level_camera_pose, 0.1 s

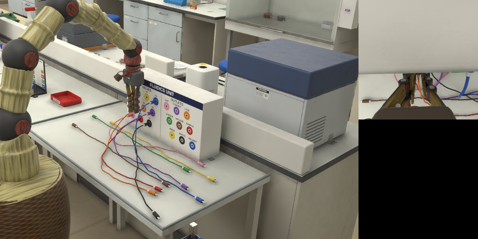R -165 756 1866, 4 100 4, 68 0 -73, 12. Base. Camera 889, 2 39 92, 100 -4 0
R459689717504600504568500427012 B500500500

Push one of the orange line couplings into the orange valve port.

R460689717504600504568500426000
